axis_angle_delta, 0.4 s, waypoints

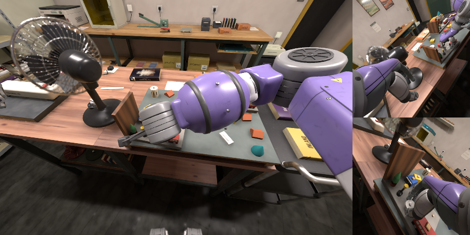R 389 80 90, 3 1 -100, 95 31 3, 20, tips 14 27 124, 24 62 125, 6 63 125, -10 42 56. L 330 431 283, 0 0 -100, -87 49 0, 29, tips 15 -24 124, 24 -68 125, 6 -70 125, -10 -40 66. Base. Head 0 49. Camera 141 0 465, 66 0 -75, 0 -100 0

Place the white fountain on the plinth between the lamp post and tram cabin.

right position: 0.0 0.0 -0.4; rotation: 1.00 0.02 0.01 1.0; gripper: 0.6; thumb: 0.2 2.1 -0.7; index: -0.2 -1.2 -0.4; middle: 0.0 -0.9 -0.4; ring: 0.0 0.0 0.0
left position: 0.1 0.0 -0.1; gripper: 3.0; thumb: 0.0 0.1 0.0; index: 0.0 0.0 0.0; middle: 0.0 -0.1 0.0; ring: 0.0 0.0 0.0
base: 0.0 -0.1 0.0
